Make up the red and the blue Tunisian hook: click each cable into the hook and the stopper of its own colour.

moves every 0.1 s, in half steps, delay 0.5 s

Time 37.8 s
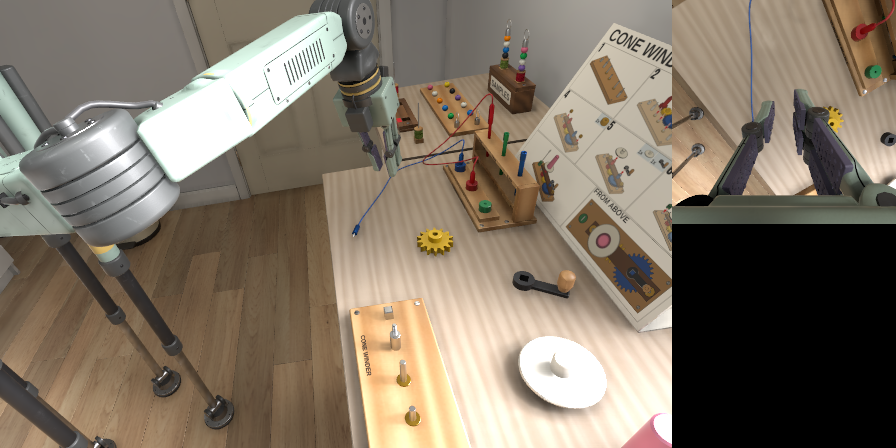C538 R508593405512599507591491460020e448538329

hold
hold
hold
R500514500
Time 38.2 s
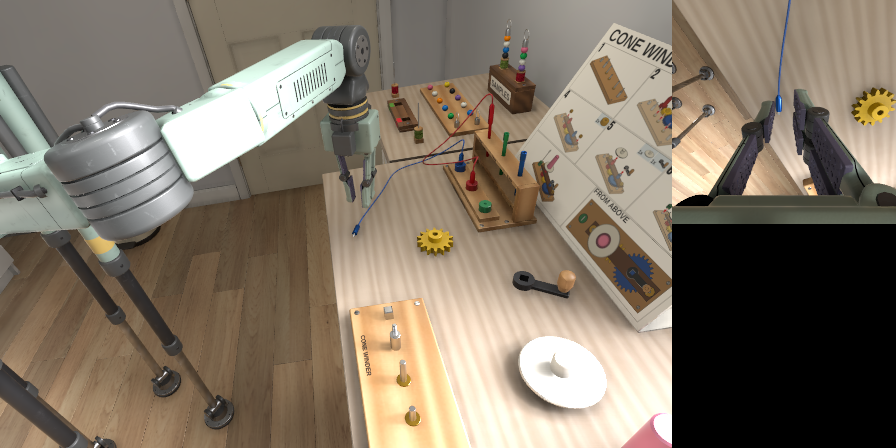C538 R500604403500600496594499466020e449540330

R500528500499502502500
R500544500
R500548500
R500538500
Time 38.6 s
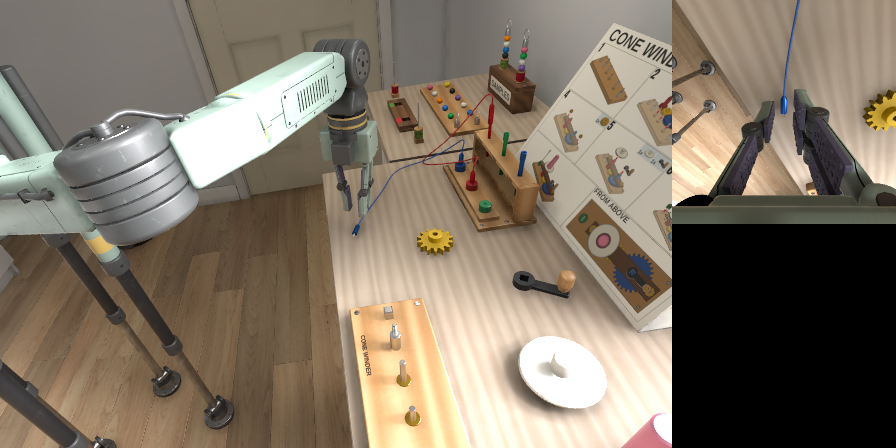C538 R498607402498600494594500467020e450542331

R501522498
R500508500
R500506500
hold
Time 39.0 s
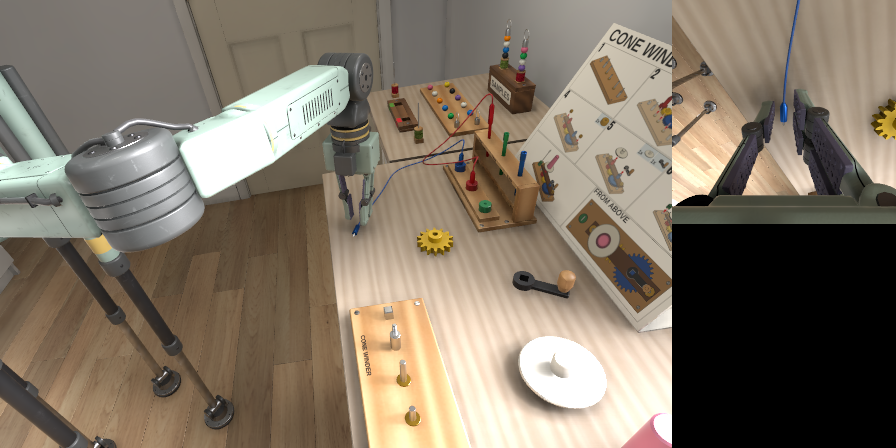C538 R499614402497600494594501466020e450544331

R500506500499500502480
hold
hold
hold
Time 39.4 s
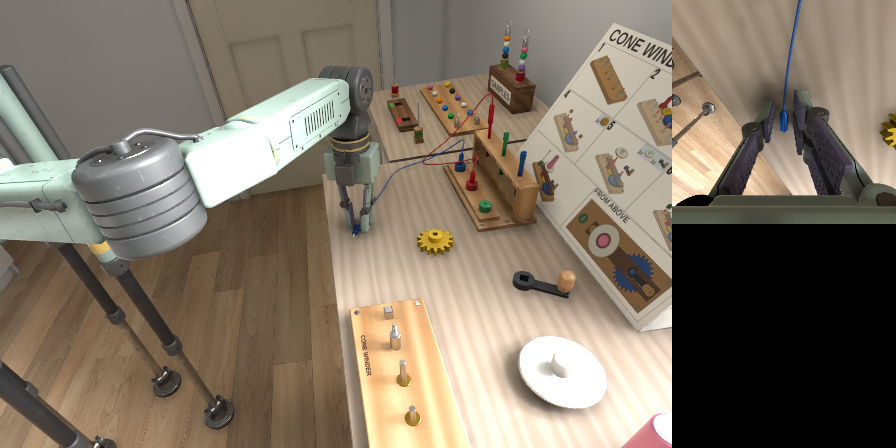C538 R498617402498600494594500466020e451547331

hold
hold
hold
hold
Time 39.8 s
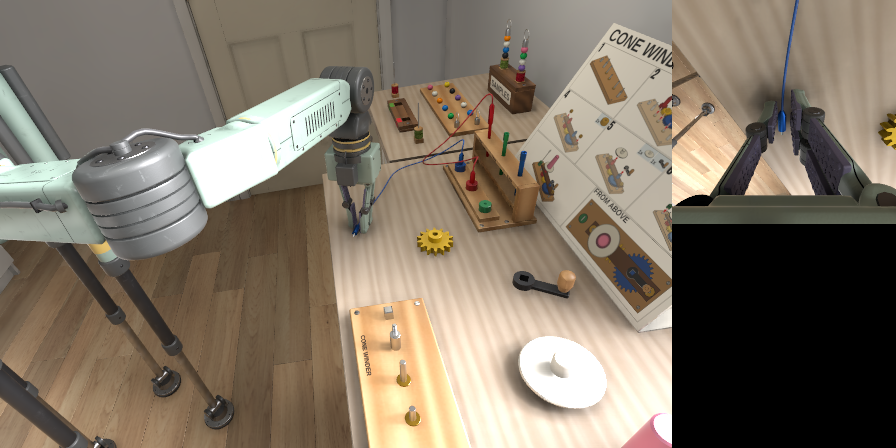C538 R499618402498600494594500466009e451547331

hold
hold
R498496499500500500500
R502486501502502499500
